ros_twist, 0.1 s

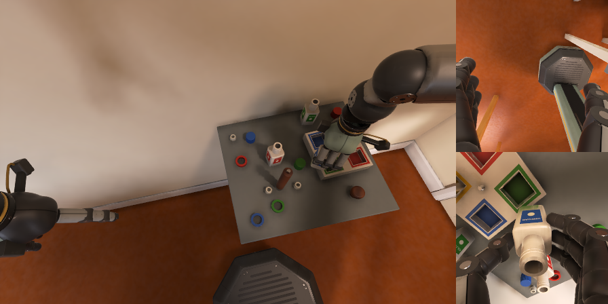R 485 -228 135, 0 1 -100, -83 55 1, 40, tips 0 -28 145, 23 26 146, 0 29 147, -23 25 146. L 411 380 277, 0 0 -100, 0 -100 0, 126, tips 0 76 145, 23 -74 147, 0 -74 147, -23 -74 147. Base. Camera 295 65 707, 41 -4 -91, -22 -97 -6

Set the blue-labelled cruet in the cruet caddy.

right_twist: {linear: {x: 0.172, y: -0.101, z: -0.011}, angular: {x: 0.00, y: 0.00, z: 1.33}}
right_gripper: {position: 0.025}
right_thumb: {thumb_x: 0.000, thumb_y: 0.000, thumb_z: 0.000}
right_index: {index_x: 0.000, index_y: 0.000, index_z: 0.000}
right_middle: {middle_x: 0.000, middle_y: 0.000, middle_z: 0.000}
right_ring: {ring_x: 0.000, ring_y: 0.000, ring_z: 0.000}
left_twist: {linear: {x: 0.002, y: -0.004, z: 0.000}, angular: {x: 0.00, y: 0.00, z: 0.00}}
left_gripper: {position: 0.126}
left_thumb: {thumb_x: 0.000, thumb_y: 0.000, thumb_z: 0.000}
left_index: {index_x: 0.000, index_y: 0.000, index_z: 0.000}
left_middle: {middle_x: 0.000, middle_y: 0.000, middle_z: 0.000}
left_ring: {ring_x: 0.000, ring_y: 0.000, ring_z: 0.000}
cmd_vel: {linear: {x: 0.000, y: 0.000}, angular: {z: 0.00}}
